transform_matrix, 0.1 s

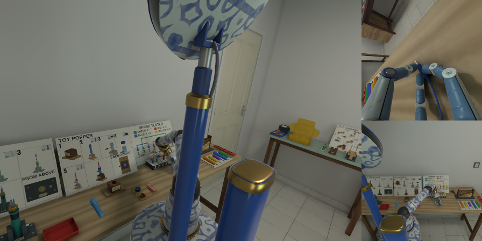R 424 -384 13, -65 -31 -69, 62 30 -73, 12, tips 0 -19 147, 11 3 143, -12 3 144. Base. Camera -317 469 711, 66 -69 -29, -69 -71 13
matrix: -0.433 0.620 -0.655 0.424 0.902 0.297 -0.315 -0.384 -0.001 -0.726 -0.687 0.013; gripper: 0.012; thumb: 0.000 -0.019 0.147; index: 0.011 0.003 0.143; middle: -0.012 0.003 0.144
base: 0.000 0.000 0.000

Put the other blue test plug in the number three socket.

matrix: -0.433 0.620 -0.655 0.425 0.901 0.298 -0.314 -0.384 0.001 -0.726 -0.688 0.012; gripper: 0.000; thumb: 0.000 -0.020 0.146; index: 0.002 0.003 0.139; middle: -0.004 0.006 0.141
